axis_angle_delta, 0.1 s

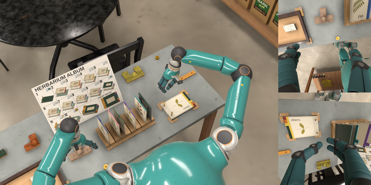R 491 -133 196, -7 26 -96, -23 94 27, 11, tips 0 -14 145, 12 13 146, -12 14 147. L 271 365 243, -1 1 -100, 0 -100 -1, 126, tips 0 75 145, 12 -74 147, -12 -74 147. Base. Camera -402 269 1620, 53 -15 -83, -32 -95 -3

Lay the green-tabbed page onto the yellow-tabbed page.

right position: -0.3 4.8 1.7; rotation: -0.97 -0.24 -0.01 6.3; gripper: 1.0; thumb: 0.0 0.0 0.0; index: 0.0 0.0 0.0; middle: 0.0 -0.1 0.0
left position: 0.0 0.0 0.0; rotation: -1.00 0.00 -0.07 0.1
base: 0.0 0.0 0.0
